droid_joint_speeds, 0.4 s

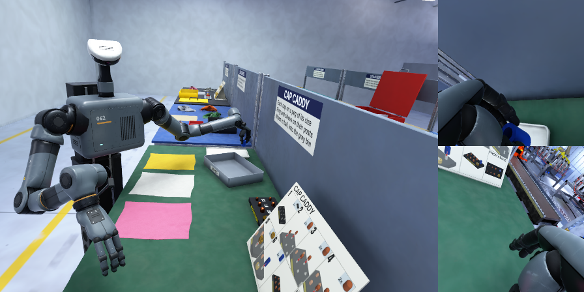R joints 13 27 -7 118 19 -89 21, 567 -273 130, 0 0 -100, 100 0 0, 96, tips 17 -13 122, 29 106 123, 6 107 125, -18 107 121. L joints -16 48 54 78 21 -76 34, 192 857 124, -1 1 -100, -9 -100 -1, 20, tips 17 -26 123, 25 -63 124, 6 -63 125, -14 -43 56. Torso joints 666. Base. Camera 1164 -517 665, -62 71 -33, 74 67 6

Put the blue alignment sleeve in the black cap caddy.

[0.00, 0.00, 0.00, 0.00, 0.00, 0.00, 0.00, 0.00, 0.000, 0.000, 0.000, 0.000, 0.000, 0.000, 0.000, 0.000, 0.000, 0.000, 0.000, 0.000, -0.03, -0.24, -0.10, 0.66, 0.02, -0.25, -0.04, 0.94, 0.000, 0.000, 0.000, 0.000, 0.000, 0.000, 0.000, 0.000, 0.000, 0.000, 0.000, 0.000, 0.000, 0.000, 0.000, 0.000]
